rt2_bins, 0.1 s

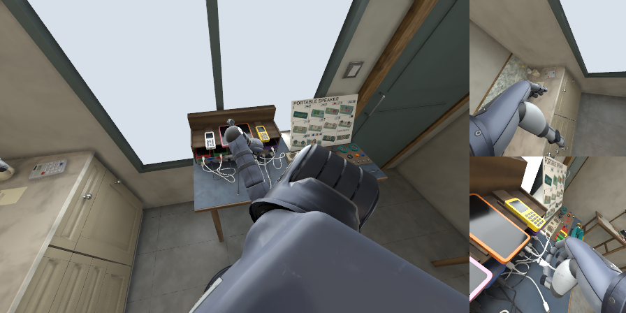R 355 -549 136, 5 -9 -99, -56 -83 4, 1, tips 18 35 106, 21 57 108, 7 45 62, -10 43 56, -22 42 51. L 608 60 520, 0 0 -100, -100 0 0, 96, tips 15 12 123, 21 -106 124, 4 -106 125, -13 -107 122, -28 -104 102. Base. Head -53 50. Camera 98 -62 756, 39 -51 -76, -79 -61 0

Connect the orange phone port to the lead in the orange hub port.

0 132 128 128 129 128 120 255 128 128 128 128 128 128 128 128 128 128 128 128 128 128 128 128 128 128 128 128 128 0 128 128 128 128 128 128 128 128 128 128 128 128 128 128 128 128 128 128 128 128
